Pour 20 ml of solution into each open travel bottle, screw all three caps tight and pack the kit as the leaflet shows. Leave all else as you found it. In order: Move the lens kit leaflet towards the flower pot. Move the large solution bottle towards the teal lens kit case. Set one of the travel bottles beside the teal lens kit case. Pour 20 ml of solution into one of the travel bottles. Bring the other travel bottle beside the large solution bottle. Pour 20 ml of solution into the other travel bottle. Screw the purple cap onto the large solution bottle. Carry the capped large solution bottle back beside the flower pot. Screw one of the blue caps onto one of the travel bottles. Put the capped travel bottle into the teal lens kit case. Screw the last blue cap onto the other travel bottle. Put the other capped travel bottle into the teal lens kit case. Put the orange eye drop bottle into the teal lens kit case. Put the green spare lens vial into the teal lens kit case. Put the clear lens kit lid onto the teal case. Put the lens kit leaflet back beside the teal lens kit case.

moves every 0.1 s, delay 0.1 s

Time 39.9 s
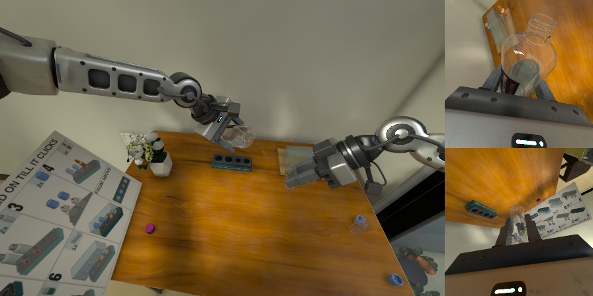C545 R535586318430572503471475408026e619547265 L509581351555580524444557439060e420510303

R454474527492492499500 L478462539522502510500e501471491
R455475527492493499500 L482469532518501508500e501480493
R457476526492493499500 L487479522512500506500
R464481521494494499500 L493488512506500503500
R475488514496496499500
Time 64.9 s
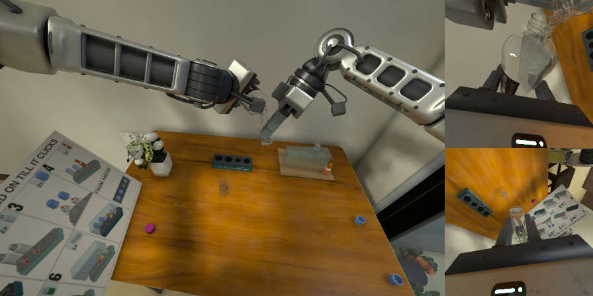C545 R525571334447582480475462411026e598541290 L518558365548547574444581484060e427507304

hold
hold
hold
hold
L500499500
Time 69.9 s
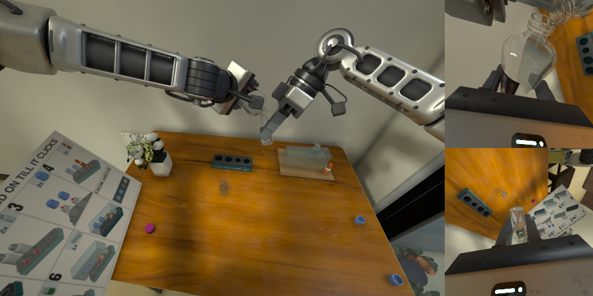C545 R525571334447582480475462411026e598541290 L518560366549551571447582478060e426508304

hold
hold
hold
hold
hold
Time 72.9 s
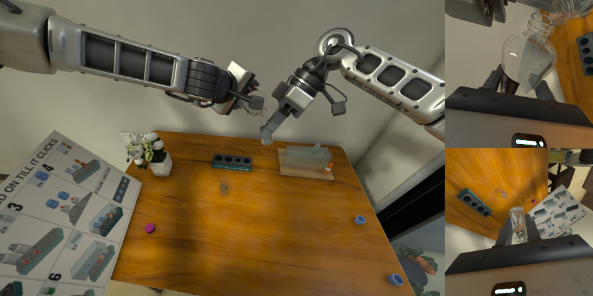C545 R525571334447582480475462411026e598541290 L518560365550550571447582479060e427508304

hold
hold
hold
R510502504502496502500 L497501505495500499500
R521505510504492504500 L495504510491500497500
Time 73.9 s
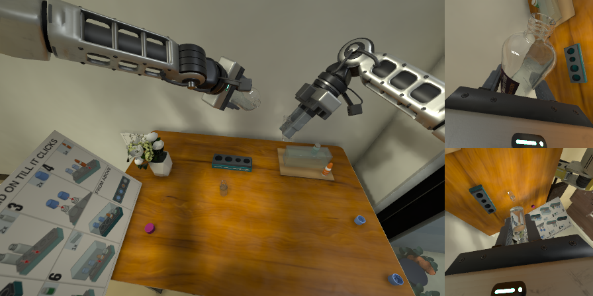C545 R546577344441577476504474404026e599543289 L515567368557563552456578455060e426506304

R524521511508486507500 L506539454476506494500
R511526504507488505500 L508541449475506494500
R500530499506490504500 L508540449475507494500
R486534493505492504500 L507540450476507494500
R475537488504493504500 L507539450476506494500
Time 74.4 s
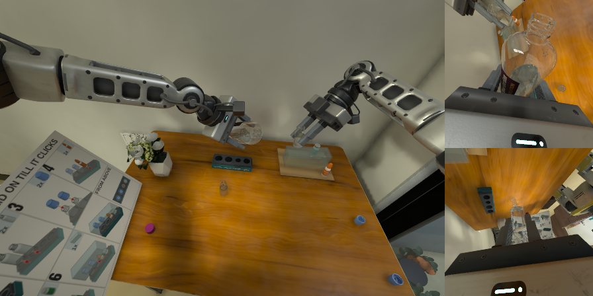C545 R553590347438574472529488405026e594549291 L519588343569571514457556429060e420527305

R468539485503494503500 L507538449476506495500
R465540483503495503500 L507538450476507495500
R464541482503495503500 L507538451476507494500
R464541482503495502500 L507537450476506494500e507547489
R464540482503495502500 L507536451476506494500e510544487
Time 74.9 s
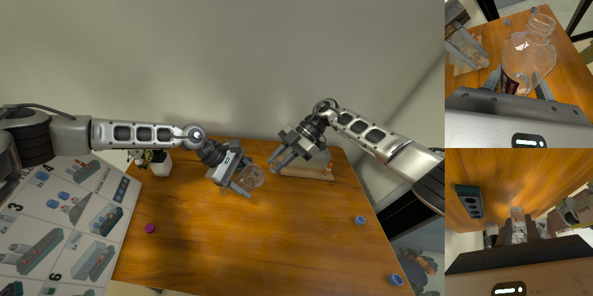C545 R535613338437572469540495408026e590562287 L523609315576560474452524416060e420553301

R465539483503496503500 L506535453477506494500
R475534487502497502500 L504531463482505496500
R486526492501498501500 L503525477489503498500
R494519497 L502520489494501499500
R498516499 L500517497
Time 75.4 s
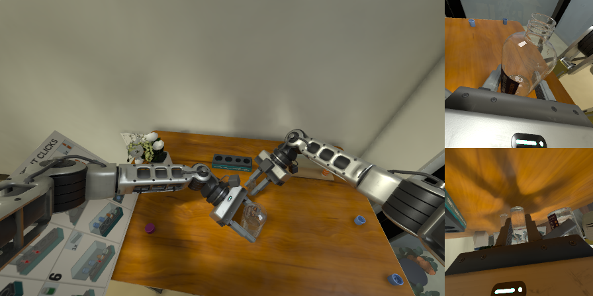C545 R521631331437570467546500411026e583570286 L526626296577541451446500416060e427570294

R500511500 L499512500
R500507500 L500507500
L500504501
R500501500
hold
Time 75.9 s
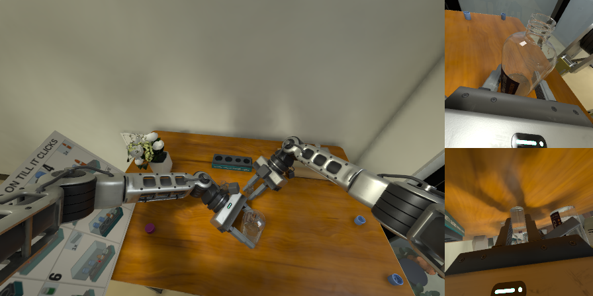C545 R521635331437571468546500411026e581571286 L526630296577541451446500416060e428573293

hold
hold
R500500500500500500520 L500501500500500500520
hold
hold
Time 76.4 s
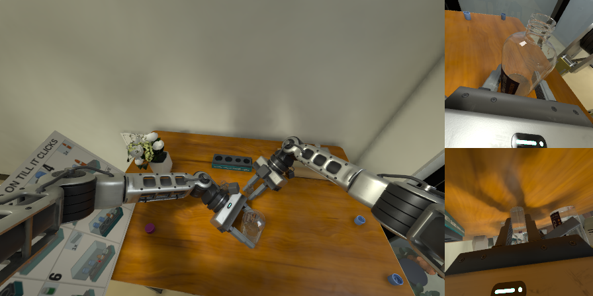C545 R521635331437571468546500411047e581571286 L526631296577541451446500416081e428573293

hold
hold
hold
R506494503 L493496505
R513487506 L485491510
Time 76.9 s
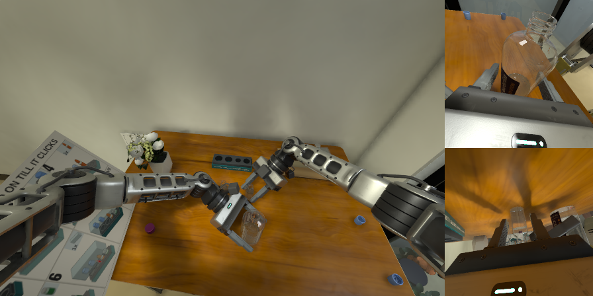C545 R521635331437571467546500411046e581571286 L525630296577541450446500416080e427572293

R519478510 L476487516
R522473511502498501500 L469484519501500501500
R518474504512491505500 L460484516504500506500
R511478494524482509500 L454486510508500512500e464464504
R506481486533475513500 L446489504512501519500e461452503
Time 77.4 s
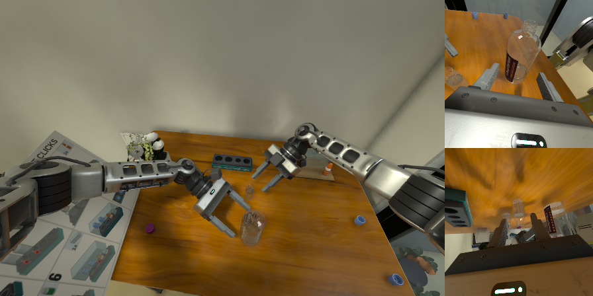C545 R531623334436571471554514417046e592566283 L508623304574548453446500416080e413561294

R502482483538471515500 L440491500515501524495
R500482481540470516500 L438495498517500526500
R500481481541470516500 L437500498517500527488
R500482480541470516500 L436506498517500527500
R499482480541469516500 L436511499517500527488
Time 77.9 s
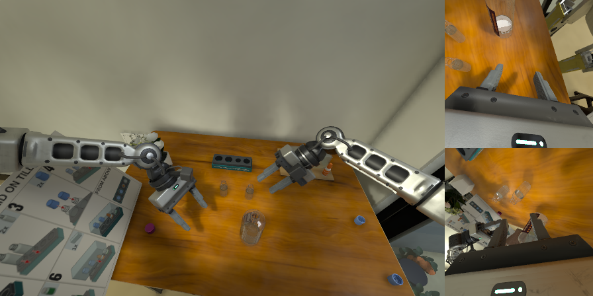C545 R532612325428568486569571487046e607567268 L475620304543586473446500416065e395535290

R499481480540469515500 L438515499516501526500e484489485
R500481480540470515500 L442516499515501525495e483503482
R500481479540470516500 L455513500512500519500e487507485
R500484478540470516507 L471508501508500512500
R500494480537472514500 L486505501504500507500
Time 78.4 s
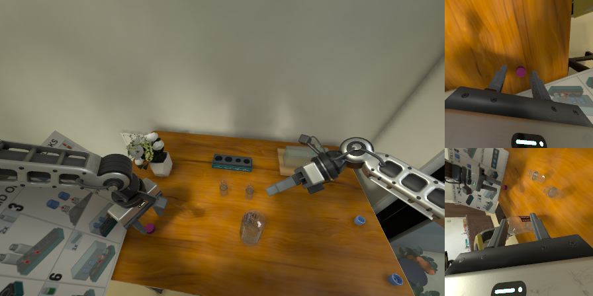C545 R532602314416554488529562573048e614569256 L447627303504600498446501416048e387534282

R500506482533475513514 L496502500
R500522485527479511500
R500536488523483509516
R500546489519486507500
R501549491515488505506
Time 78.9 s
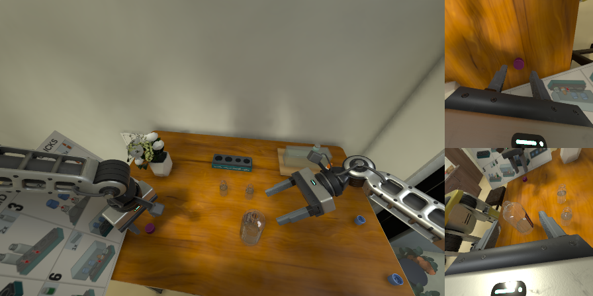C545 R532612305412543480485515598084e609577251 L445627303500600500446500416048e387534282

R501539494510492503500
R500525496506495502500
R500512498
R500504500501499500500
R500501501501500500500
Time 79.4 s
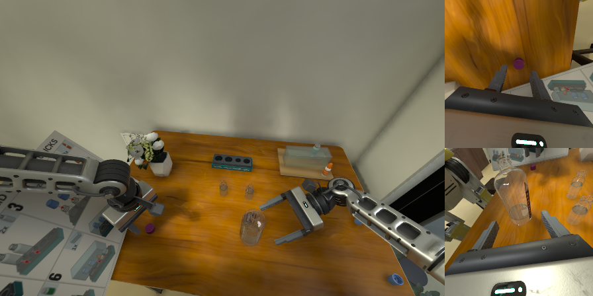C545 R533627302413542476473501596090e604582252 L445627303500600500446500416048e387534282

hold
R499500500 L500501500
R494502498 L500508500
R487506496 L500517500
R479510494 L500522500
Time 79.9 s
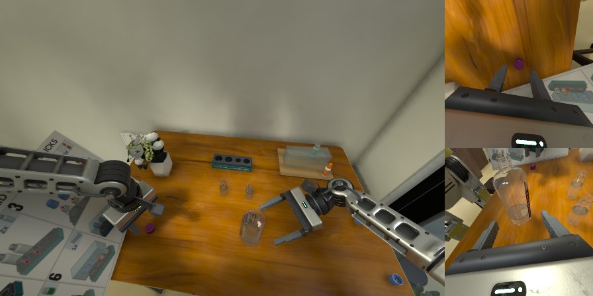C545 R531628302412542476474500596090e603583251 L445630303500600500446500416048e388536283

R475512493 L500523500e504517501
R475512493 L500518500e502515499
R479511494 L499512500
R485508496 L500506500
R491504498
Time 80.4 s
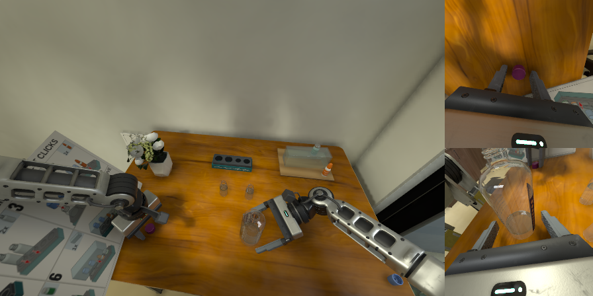C545 R518635298412542476473500596090e598587251 L445640303500600500446500416048e390542284

hold
hold
R500500500 L500500500500500500460
L500500500500500500460
L500500500500500500463
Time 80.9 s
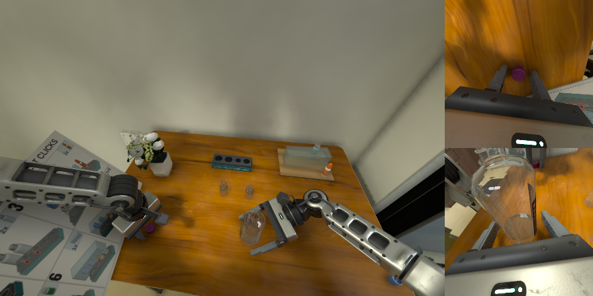C545 R517635298413542476474500596090e597587251 L445640303500600500446500416027e390542284

hold
R500500500500500500460
R500500500500500500460
R500500501500500500460
R500500500500500500490
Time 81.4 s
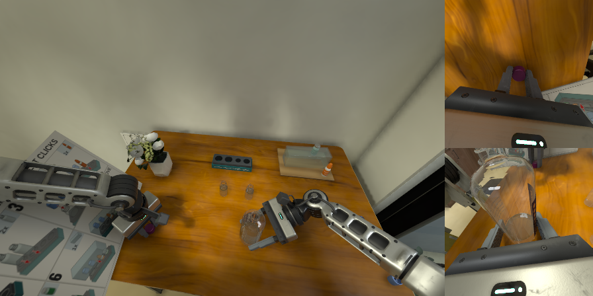C545 R517635298413542476473500596059e597587251 L445640303500600500446500416027e390542284

R500500500500500500490
R500500500500500500490
hold
hold
hold
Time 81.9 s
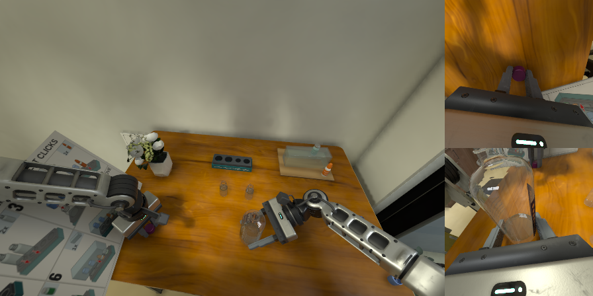C545 R517635298413542476473500596059e597587251 L445640303500600500446500416027e390542284

hold
L500491500
L503481500500496500500
L515475499500482500500
L528473498500467500500
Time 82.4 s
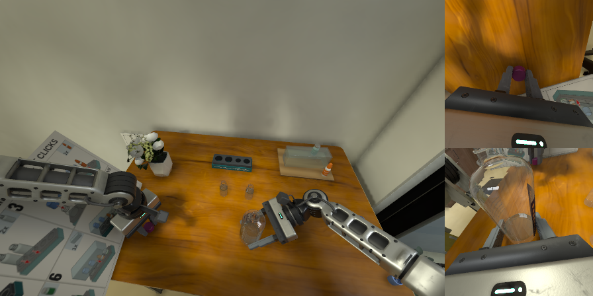C545 R517635298413542476473500596059e597587252 L446634303500600500451500413027e389540283

L537472498500456500500
L541472498499450500500e521502521
L543472497499448500500e525502523
L543472497500448500500e528501523
L543473497500448500500
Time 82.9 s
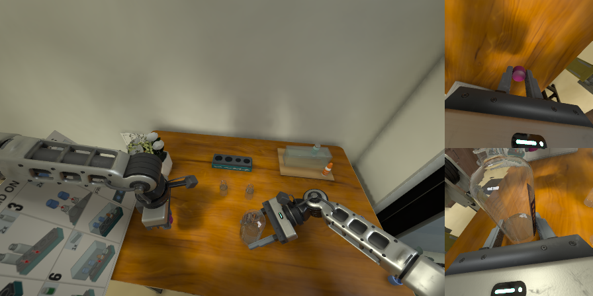C545 R517635298413542476473500596059e597587251 L467619302500600500535500406027e401541294

L543473498500448500500
L543473497500447500500
L543473497500447500500
L543473498500448500500
L543473498500448500500e542494515
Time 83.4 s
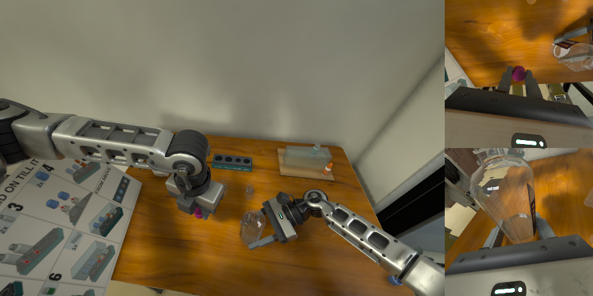C545 R517635298413542476473500596059e597587252 L491604301500600499598500478027e421543305

L543473497501447500500
L542477497501448500500
L540494498500450499500
L538511498500454499500
L530520498500464500500
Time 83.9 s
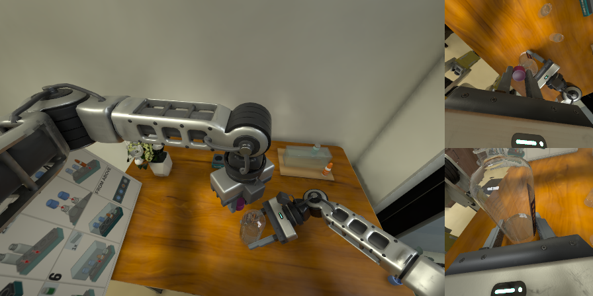C545 R517635298413542476473500596059e597587252 L513595300500600500574500567027e444543309

L520519499500475500500
L509512500500487499500
hold
hold
hold
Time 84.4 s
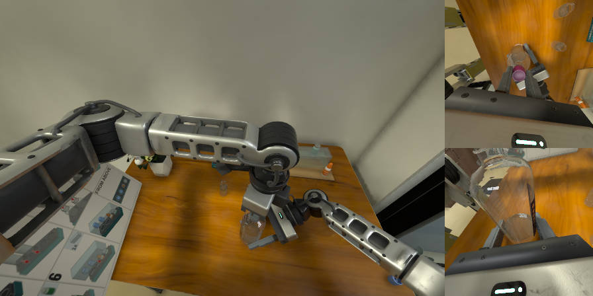C545 R517635298413542476473500596059e597587251 L521601299500600500549500587027e449547308

hold
L500501500500499500500
L500502500500497500500
L500504499500494500500
L499505499500493500500
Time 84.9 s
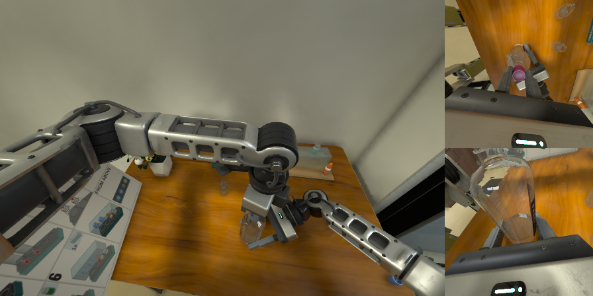C545 R517635298413542476473500596059e597587251 L521602299500600500547500589027e449547308

L499505499500495500500
L500505500500497500500
L500505500
L500505500
L500505500
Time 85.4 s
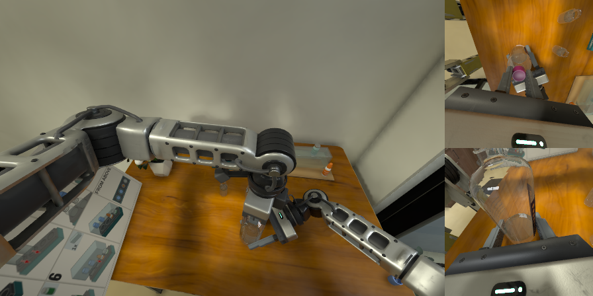C545 R517635298413542476473500596059e597587251 L521605299500600500540500592027e449549307

L500505500
L500504500
hold
hold
hold
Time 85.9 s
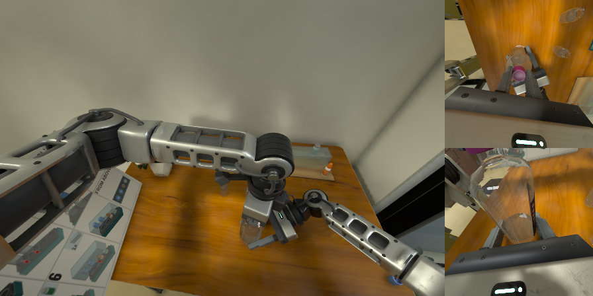C545 R517635298412542476473500596059e597587251 L521606299500600500540500591027e449550307

hold
L500500500500521500500
L500500500500543500500
L500500500499551501500
L499500500500551501500
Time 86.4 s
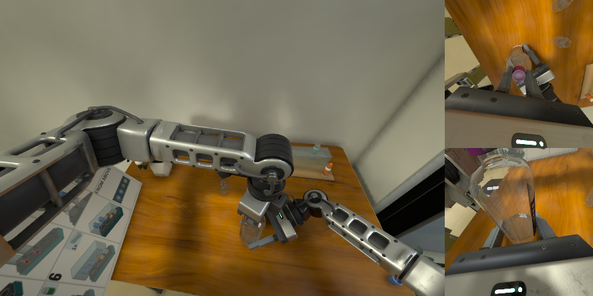C545 R517635298412542476474500596059e597587251 L521607299501600500574499568027e449547308

L500500501500551500500
L500500501500552501500
L500500501500552501500
L500500501500551500500
L500500501500551500500
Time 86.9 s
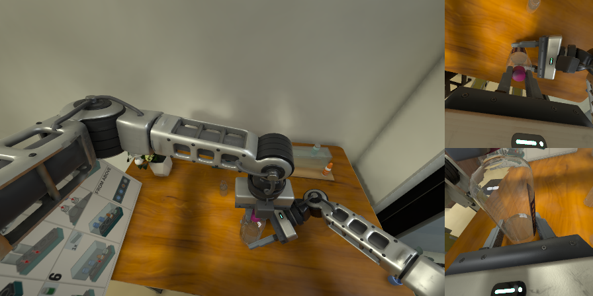C545 R517635298412542476474500596059e597587251 L521607299500600499597500477027e450543308

L500500501501552500500
L501500501501552500500
L501500501501552500500
L501500501501551500500
L501500501501551500500
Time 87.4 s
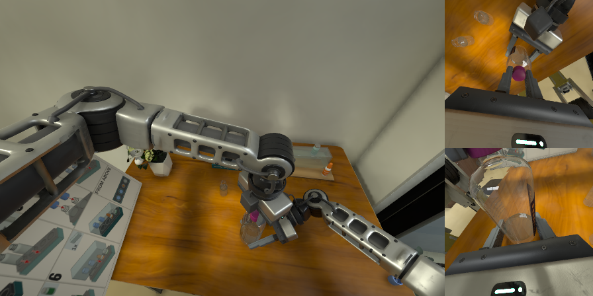C545 R517635298412542476474500596059e597587251 L521607299500600500535500406027e451540309

L501500501500552500500
L501500500500552499500
L501500500501551499500
L501500500501552499500
L502500500500552499500
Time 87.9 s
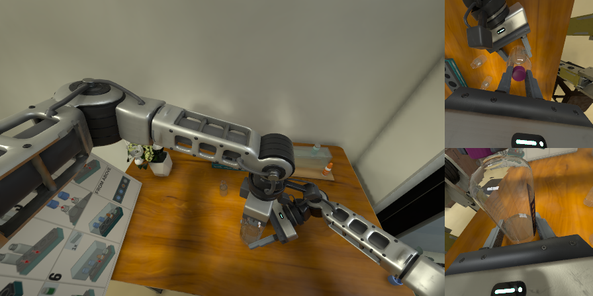C545 R517635298412542476474500596059e597587251 L521607299499600500443500418027e451537309

L501500500500551499500
L501500499500551499500
L501500499500552499500
L501500499500552499500
L501500499500552499500
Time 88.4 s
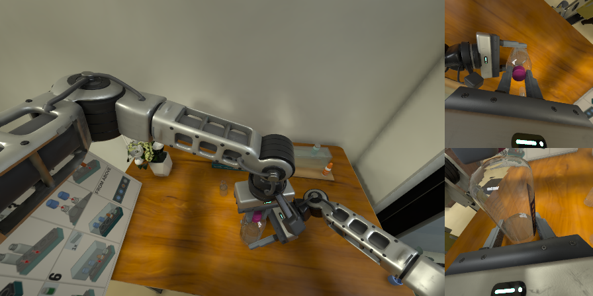C545 R517635298413542476473500596059e597587251 L521607299500600500400500502027e452534309

L501500499500552500500
L501500499499552500500
L500500499499551499500
L499500499499551499500
L500500499499552500500
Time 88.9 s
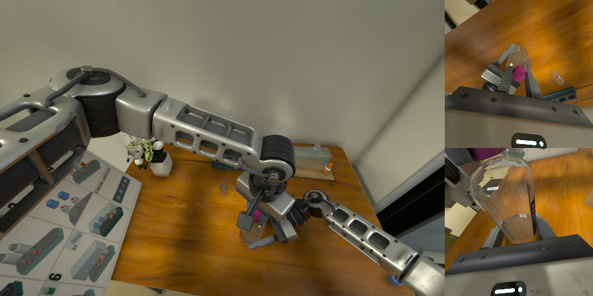C545 R517635298413542476473500596059e597587251 L521607299500600501445499584027e452533310

L500500499499548500500
L500500499499530500500
hold
hold
hold
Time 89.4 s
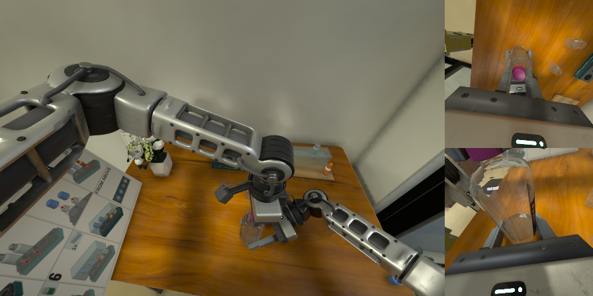C545 R517635298412542476473500596059e597587251 L521607299500600501498499600027e453532310

L500500499499500500510
hold
hold
L499500501500500500500
L500500501500489500500
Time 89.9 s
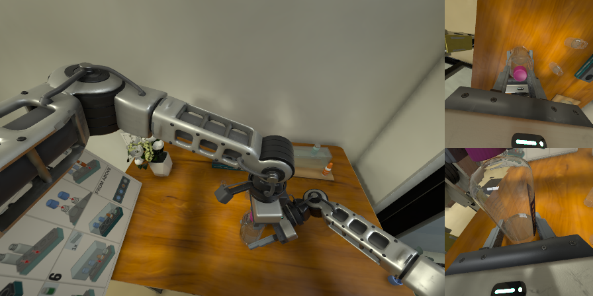C545 R517635298413542476474500596059e597587251 L521607299500600500498500600037e452532310

L500500501500470500500
L501500500500456500500
L501500500500452500500
L501500500500452500500
L500499500500452500500e500499500
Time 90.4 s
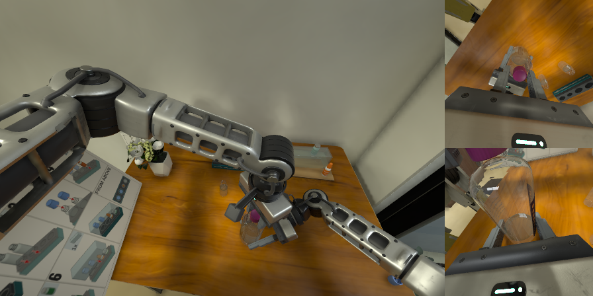C545 R517635298413542476473500596059e597587251 L521607299500600500437500578037e452534309

L500499500500452500500
L500500500500452500500
L500501501500452500500
L500500501500451500500
L501500501500451500500
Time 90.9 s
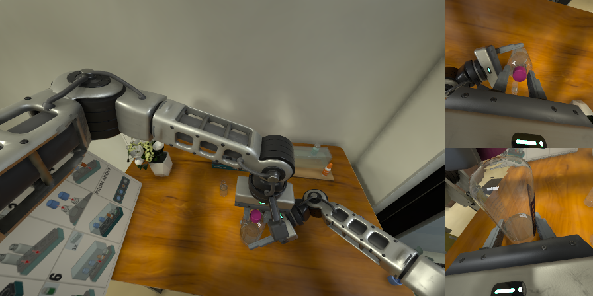C545 R517635298413542476473500596059e597587251 L521607299500600500400500498037e452535309

L501500500501452500500
L500500500501452500500
L500500500500452500500
L499500501500452500500
L500500501500452500500
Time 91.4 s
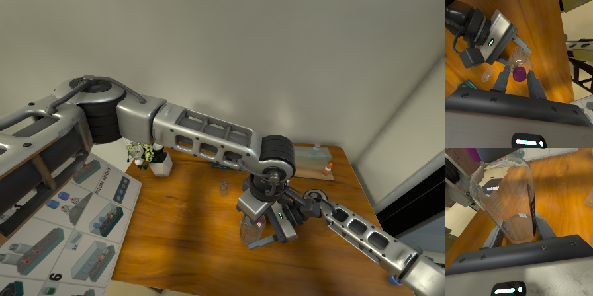C545 R517635298413542476473500596059e597587252 L521607299500600500441500419037e452537309

L500500500500452500500
L499500500500452500500
L499500500500463499500
L500500500500482500500
L500500500500495500500
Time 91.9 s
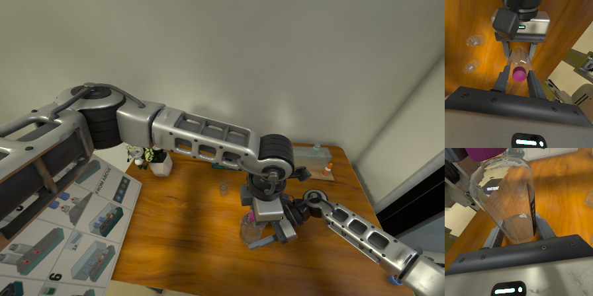C545 R517635298413542476473500596059e597587252 L521607299500600500515500401037e451540309

hold
hold
L500500500500501500463
hold
L500500501
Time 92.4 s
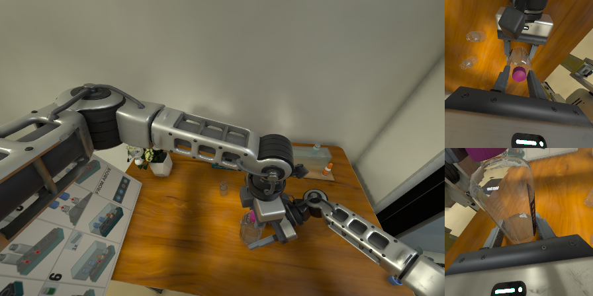C545 R517635298413542476474500596059e597587252 L521607299500600500516500401027e451540309

hold
L500500501500503500500
L500500500500520500500
L500500500501539500500
L501500500501548500500
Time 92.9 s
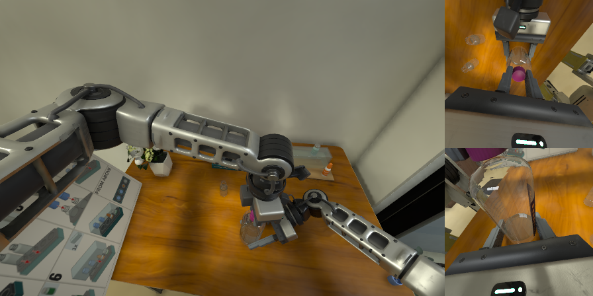C545 R517635298412542476474500596059e597587252 L521607299500600500495500400027e451539309

L501500500500549500500
L501500500500549500500
L501500500501550500500
L501500500501550500500
L501500500500549499500
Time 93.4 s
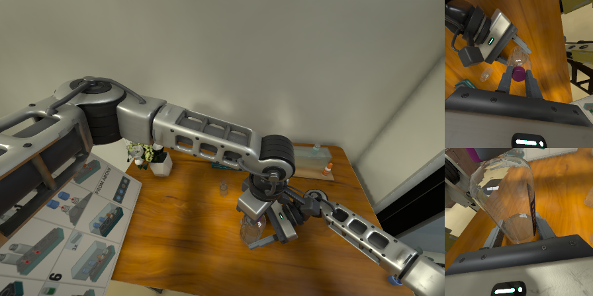C545 R517635298412542476474500596059e597587252 L521607299499600500417500444027e452536309

L500500500500549499500
L500500500500550499500
L501500499500550500500
L501500499500550500500
L501500499500550499500
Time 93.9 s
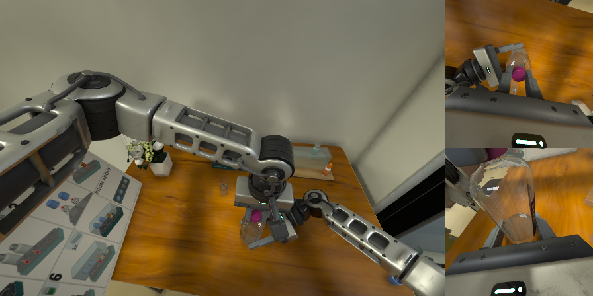C545 R517635298412542477474500597059e597587251 L521608299499600500405499533027e453534309

L500500499500547499500
L500501500500530500500
L500501500500512500500
hold
hold
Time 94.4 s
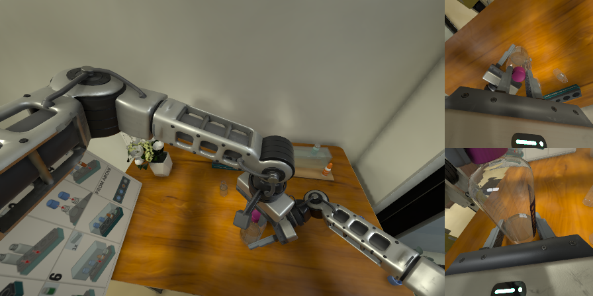C545 R517635298412542477475500597059e597587251 L521608299500600500436500576027e452533310

R500500500500499500520
hold
hold
hold
hold
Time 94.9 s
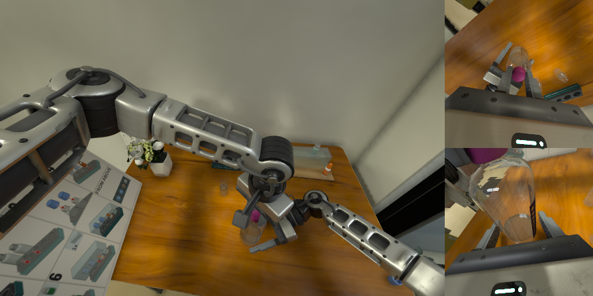C545 R517635298412542477474500597079e597587251 L521608299500600500436500577027e452533310

hold
R507497502
R515493504 L500500500
R525488506 L500495500
R532485508500500499497 L499490499
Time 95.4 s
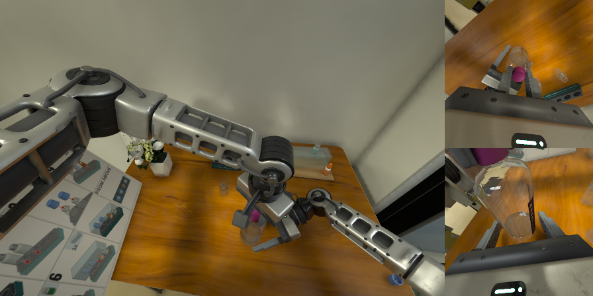C545 R521633299412542476474500597079e600585251 L521607299500600500436500577027e452533310

R538486509500500495500 L491485499
R543490508500501490494 L479485499
R551495507500502483500 L462490499
R557499506501504476494 L449496498
R559500505501505473500 L442499498
